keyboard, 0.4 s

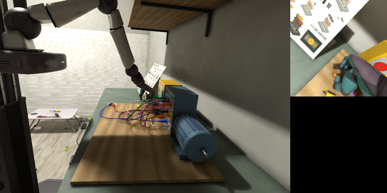R 29 295 946, 0 100 0, 94 0 33, 9, tips 18 30 106, 18 64 108, 7 43 74, -10 40 66, -21 39 59. Base. Camera 1154, 2 26 97, 100 -6 0

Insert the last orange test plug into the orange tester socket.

> d2 f13 s7 e2 l1
